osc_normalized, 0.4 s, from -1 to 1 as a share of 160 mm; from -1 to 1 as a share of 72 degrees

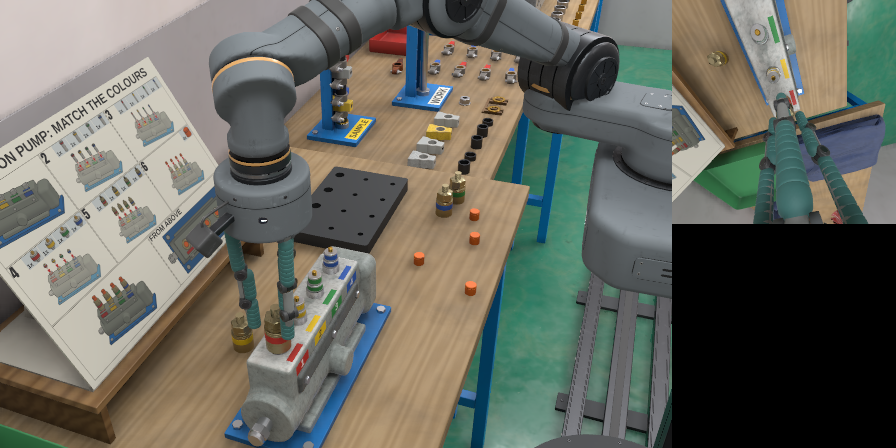R 488 359 941, 0 0 -100, -92 -39 0, 37. Base. Camera 182 950 1512, 30 -78 -56, -94 -34 -3

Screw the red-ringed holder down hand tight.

[0.000, 0.001, -0.003, 0.000, 0.000, 0.660, 0.42, 0.000, 0.000, 0.000]
